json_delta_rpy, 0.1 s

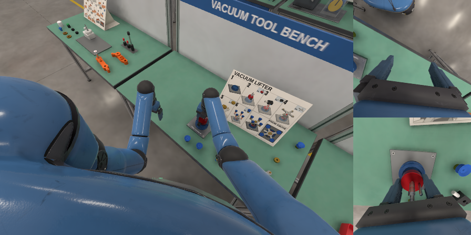R 574 57 77, 0 0 -100, -9 -100 0, 55. L 460 336 120, 0 0 -100, 0 100 0, 94. Base. Camera 93 27 851, 47 20 -86, 39 -92 0

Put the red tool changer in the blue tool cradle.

{"right": {"position": {"x": 0.1, "y": 0.0, "z": -3.0}, "rotation": {"roll": 0.0, "pitch": 0.0, "yaw": -0.5}, "grip": 0.48}}
